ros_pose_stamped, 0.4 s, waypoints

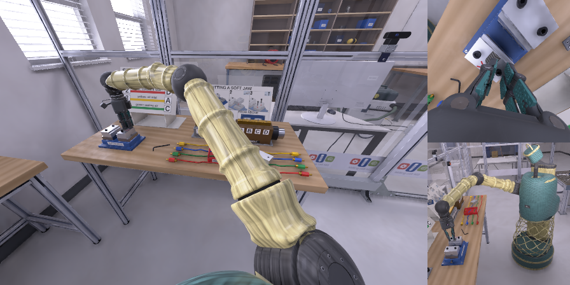R 989 -184 112, 0 0 -100, 91 -41 0, 18. Base. Head -42 34. Camera 116 -60 482, 62 -56 -56, -67 -74 0
pose: {position: {x: 0.9885, y: -0.1841, z: 0.1123}, orientation: {x: -0.840, y: -0.543, z: 0.000, w: 0.001}}
gripper: {position: 0.0180}
base: {forward: 0.0000, left: 0.0000, turn_left: 0.000}
head: {pan: -0.734, tilt: 0.593}

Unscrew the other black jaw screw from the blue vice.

pose: {position: {x: 0.9883, y: -0.1836, z: 0.1124}, orientation: {x: -0.868, y: -0.496, z: -0.002, w: -0.002}}
gripper: {position: 0.0000}
base: {forward: 0.0001, left: 0.0000, turn_left: 0.000}
